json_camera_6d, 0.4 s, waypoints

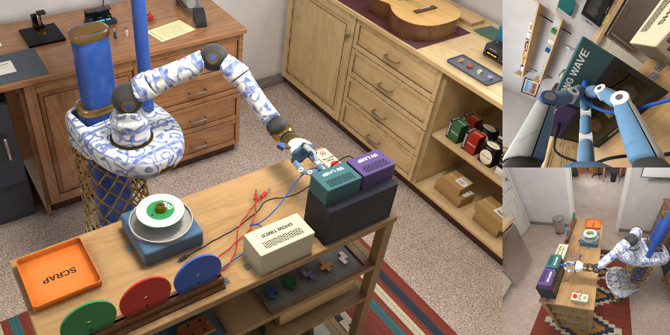R 219 9 1881, 52 61 -60, -7 73 68, 2, tips 0 -11 147, 7 3 145, -8 3 145. Base. Camera 1385, 5 -76 -64
{"arm": {"position": [0.219, 0.009, 1.881], "rotation": [-0.854, 0.304, -0.423, -0.073, 0.734, 0.675], "gripper": 0.002, "thumb": [0.000, -0.011, 0.147], "index": [0.007, 0.003, 0.145], "middle": [-0.008, 0.003, 0.145]}, "base": [0.000, 0.000, 0.000]}

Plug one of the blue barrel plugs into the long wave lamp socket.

{"arm": {"position": [0.221, 0.013, 1.877], "rotation": [-0.854, 0.302, -0.423, -0.074, 0.735, 0.675], "gripper": 0.000, "thumb": [0.000, -0.014, 0.147], "index": [0.009, 0.006, 0.146], "middle": [-0.010, 0.006, 0.146]}, "base": [0.000, 0.000, 0.001]}
